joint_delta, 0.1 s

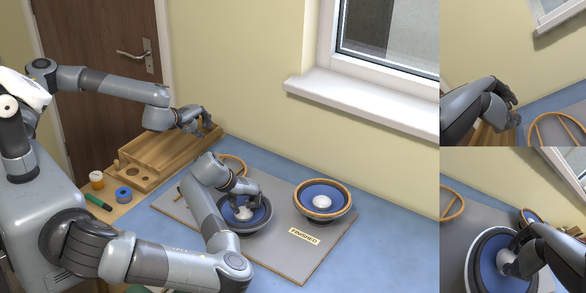R joints 53 43 -66 110 28 -87 89, 590 -68 95, 2 1 -100, 97 -25 1, 28, tips 17 24 124, 25 68 124, 6 69 125, -13 40 67. L joints 74 74 -75 109 -149 64 -83, 655 216 183, 43 -1 -90, -84 -38 -39, 19, tips 17 -29 123, 25 -65 124, 6 -64 125, -13 -40 67. Torso joints 636. Base. Camera -146 -1007 1193, 46 66 -59, 80 -60 -4

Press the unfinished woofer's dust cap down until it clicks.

R505504511511508487496502t502500500i500503500m500503499r500500501 L502479496459528483469499t500500500i500500500m500500500r500500500 B500500500
